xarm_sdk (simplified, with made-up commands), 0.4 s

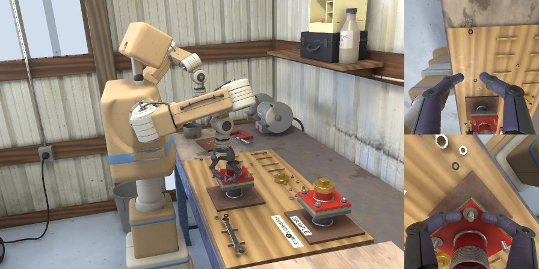R 302 -104 119, 0 0 -100, -70 71 0, 31, tips 0 -24 130, 0 23 130. L 300 296 242, 0 0 -100, 100 0 0, 27, tips 0 22 146, 0 -21 147. Base. Camera -5 -1338 740, 17 93 -32, 98 -20 -7
right.set_servo_cartesian([302.3, -103.6, 119.2, -179.9, 0.1, -135.6])
right.set_gripper_position(206)
right.move_thumb(0.0, -24.2, 130.1)
right.move_index(0.0, 23.0, 130.4)
left.set_servo_cartesian([299.9, 296.4, 241.5, 179.9, 0.0, 90.1])
left.set_gripper_position(182)
left.move_thumb(0.0, 22.2, 146.2)
left.move_index(0.0, -21.4, 146.7)
base.move(0.0, 0.0, 0.0)

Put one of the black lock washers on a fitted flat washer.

right.set_servo_cartesian([297.5, -121.2, 135.1, -179.9, 0.0, -133.3])
right.set_gripper_position(208)
right.move_thumb(0.0, -23.9, 130.1)
right.move_index(0.0, 23.1, 130.3)
left.set_servo_cartesian([300.0, 296.5, 241.5, 179.9, 0.0, 90.1])
left.set_gripper_position(181)
left.move_thumb(0.0, 21.9, 145.6)
left.move_index(0.0, -22.2, 146.4)
base.move(-0.1, 0.0, 0.0)
